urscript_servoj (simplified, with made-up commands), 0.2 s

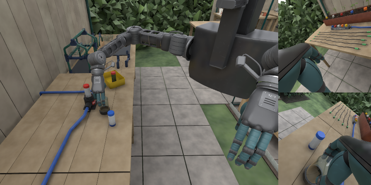R joints 100 89 -106 108 111 -54 -40, 470 -398 83, -1 0 -100, 63 78 -1, 44, tips 15 19 124, 23 78 125, 5 77 125, -10 40 61. L joints 94 64 -65 134 69 -99 80, 448 215 283, 11 -7 -99, -97 -24 -9, 96, tips 15 12 123, 21 -106 124, 4 -106 125, -13 -107 122. Torso joints 243. Camera 801 243 614, -56 -60 -57, -73 69 -1
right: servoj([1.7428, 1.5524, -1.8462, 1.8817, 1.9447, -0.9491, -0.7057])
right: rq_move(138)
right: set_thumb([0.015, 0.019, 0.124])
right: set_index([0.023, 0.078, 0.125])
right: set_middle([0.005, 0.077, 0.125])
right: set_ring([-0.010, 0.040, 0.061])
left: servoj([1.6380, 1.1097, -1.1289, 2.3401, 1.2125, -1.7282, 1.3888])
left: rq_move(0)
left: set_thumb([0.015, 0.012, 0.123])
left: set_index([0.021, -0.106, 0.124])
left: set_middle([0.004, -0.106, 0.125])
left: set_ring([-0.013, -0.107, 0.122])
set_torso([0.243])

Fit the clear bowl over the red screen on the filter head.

right: servoj([1.7668, 1.5445, -1.8049, 1.8657, 1.9842, -1.0300, -0.7441])
right: rq_move(178)
right: set_thumb([0.020, 0.064, 0.105])
right: set_index([0.021, 0.051, 0.118])
right: set_middle([0.005, 0.053, 0.117])
right: set_ring([-0.010, 0.040, 0.059])
